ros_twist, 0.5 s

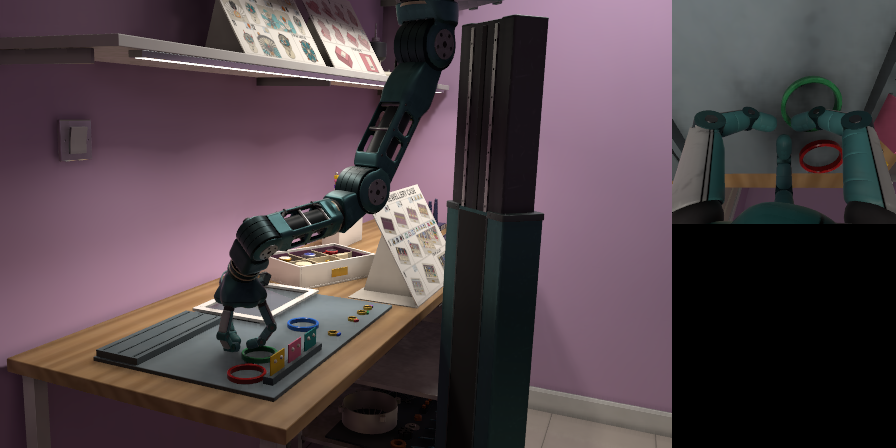R 497 76 27, 0 0 -100, -24 97 0, 19, tips 0 -18 136, 16 9 137, -15 9 136. Base. Camera 783 1263 489, -37 -91 -17, -93 37 2

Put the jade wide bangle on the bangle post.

twist: {linear: {x: 0.000, y: 0.000, z: -0.029}, angular: {x: -0.01, y: 0.01, z: 0.00}}
gripper: {position: 0.019}
thumb: {thumb_x: 0.000, thumb_y: 0.000, thumb_z: 0.000}
index: {index_x: 0.000, index_y: 0.000, index_z: 0.000}
middle: {middle_x: 0.000, middle_y: 0.000, middle_z: 0.000}
cmd_vel: {linear: {x: 0.000, y: 0.000}, angular: {z: 0.000}}
